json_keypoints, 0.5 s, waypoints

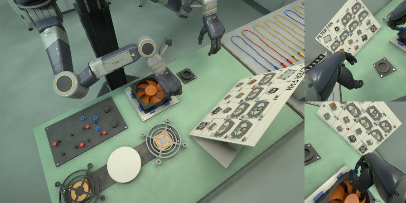R 506 105 72, 1 1 -100, 94 35 1, 6, tips 18 32 106, 18 61 108, 6 45 64, -10 42 57, -22 42 52. L 422 350 146, 1 0 -100, -100 0 -1, 62, tips 15 -8 124, 23 -85 125, 6 -85 125, -10 -40 66, -22 -39 60. Base. Camera 785 -153 680, -40 24 -88, 51 86 0
{"right": {"points": [504.7, 103.6, 191.6, 493.4, 100.0, 71.5, 517.7, 109.1, 71.8], "thumb": [17.8, 31.9, 106.3], "index": [17.9, 61.0, 108.4], "middle": [6.3, 44.6, 64.4], "ring": [-10.1, 42.0, 57.4], "little": [-21.8, 41.6, 52.4]}, "left": {"points": [421.3, 350.0, 266.0, 381.4, 350.0, 145.7, 463.2, 349.7, 146.4], "thumb": [14.9, -8.3, 124.4], "index": [23.4, -85.1, 125.4], "middle": [5.8, -84.9, 125.5], "ring": [-10.2, -40.5, 66.0], "little": [-21.7, -38.9, 59.8]}, "base": [0.0, 0.0, 0.000]}

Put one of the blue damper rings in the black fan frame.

{"right": {"points": [504.8, 103.8, 171.6, 493.2, 100.1, 51.5, 517.8, 109.0, 51.7], "thumb": [17.8, 30.9, 106.3], "index": [17.9, 62.0, 108.4], "middle": [6.3, 44.6, 64.3], "ring": [-10.4, 41.4, 57.9], "little": [-21.4, 41.7, 52.5]}, "left": {"points": [421.4, 349.8, 265.9, 381.4, 350.0, 145.6, 463.1, 349.1, 146.2], "thumb": [15.0, -8.3, 124.4], "index": [23.4, -85.0, 125.5], "middle": [5.8, -84.2, 125.5], "ring": [-10.3, -40.4, 65.9], "little": [-21.6, -39.2, 59.2]}, "base": [-0.5, -0.6, -0.001]}
